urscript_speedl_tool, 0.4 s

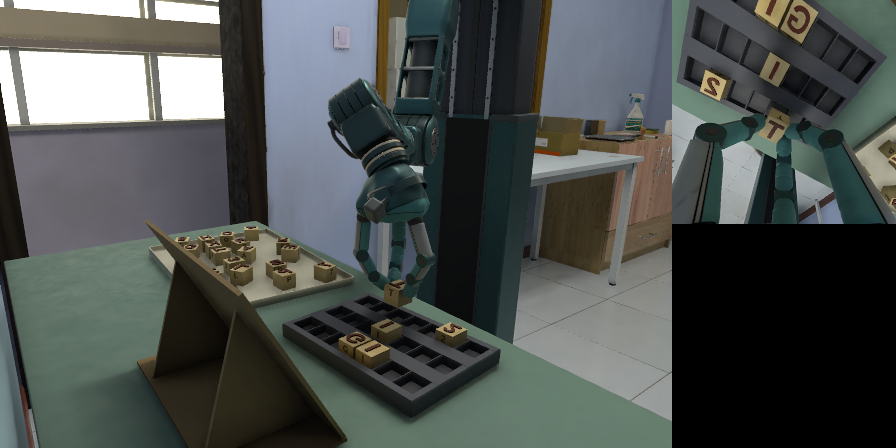R 79 261 654, 2 100 -1, -65 2 76, 18, tips 0 -33 153, 8 5 152, -8 5 153. Base. Camera 332, 0 27 96, 100 -1 0

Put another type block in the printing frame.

speedl(in_tool([-0.001, 0.001, 0.039, 0.03, -0.03, 0.00]), a=5)
rq_move(250)
set_thumb([0.000, 0.000, 0.000])
set_index([0.000, 0.000, 0.000])
set_middle([0.000, 0.000, 0.000])
set_base([0.000, 0.000, 0.000])
